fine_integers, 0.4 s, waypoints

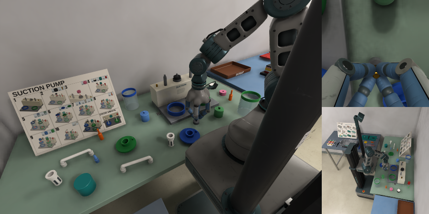R 325 6 49, 0 0 -100, -72 70 0, 6, tips 0 -13 157, 14 0 158, 0 13 158, -11 0 158. Base. Camera -130 376 534, 75 -30 -59, -43 -90 -9
32492,607,4904,12230,-28890,-3,648,0,-1254,15652,1433,0,15804,0,1294,15801,-1130,0,15795,0,0,0

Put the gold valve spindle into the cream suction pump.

36983,-2816,12021,12531,-28793,-18,0,0,-504,15258,-249,0,14911,0,-422,14893,523,0,14903,3,0,-5
